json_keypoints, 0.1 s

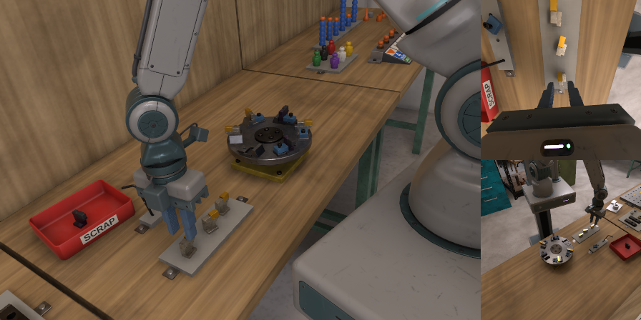R 414 230 69, -1 0 -100, -94 -34 1, 27. Base. Camera -51 444 525, 66 -51 -55, -66 -75 -10
{"arm": {"points": [415.6, 230.0, 188.7, 435.8, 237.5, 68.4, 392.1, 221.6, 69.1]}, "base": [0.0, 0.0, 0.000]}

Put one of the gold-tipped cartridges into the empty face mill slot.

{"arm": {"points": [417.0, 226.7, 170.6, 437.1, 234.2, 50.3, 393.3, 218.5, 51.0]}}
